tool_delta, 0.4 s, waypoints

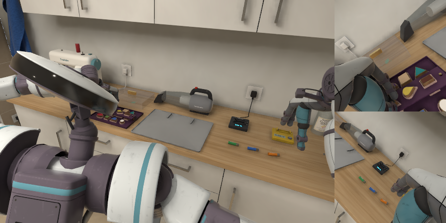R 437 389 596, 0 100 0, 16 0 99, 119, tips 21 -14 152, 30 130 154, 6 130 155. L -298 567 1074, 0 100 1, -38 1 -93, 5, tips 22 -44 153, 34 -68 155, 9 -70 154. Base. Camera 623, 1 48 88, 100 -3 0

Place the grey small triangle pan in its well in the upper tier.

R500500500 L500500497500500500503t500502500i500498500m500498500 B500500500
